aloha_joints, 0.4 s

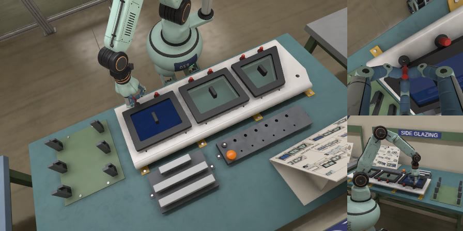R joints 53 16 110 11 49 -88, 257 -350 108, 1 0 -100, 88 48 1, 11, tips 0 -14 131, 12 7 132, -11 6 132. Torso joints 232. Base. Camera 809 -329 866, -46 11 -88, 43 90 -11
[0.925, 0.274, 1.928, 0.188, 0.847, -1.542, 0.07, 0.000, -0.014, 0.131, 0.012, 0.007, 0.132, -0.011, 0.006, 0.132, 0.232, 0.000, 0.000, 0.000]

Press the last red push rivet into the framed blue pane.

[0.929, 0.283, 1.948, 0.186, 0.818, -1.547, 0.00, 0.000, -0.006, 0.126, 0.000, 0.000, 0.122, 0.001, -0.001, 0.122, 0.232, 0.000, 0.000, 0.000]
